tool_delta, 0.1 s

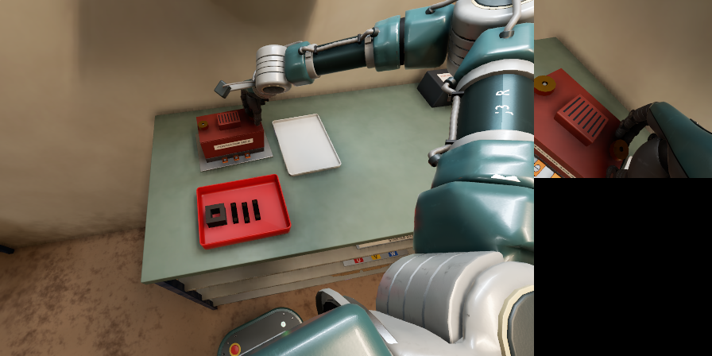R -38 486 518, 1 100 -1, -37 1 93, 38, tips 15 20 124, 24 73 126, 6 74 125, -10 40 66, -21 39 59. Base. Head -24 57. Camera 604, 0 84 54, 100 0 0

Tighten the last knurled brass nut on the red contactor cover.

R500502500500501466499t500500500i500500500m500500500r500500500l500500500 B500500500
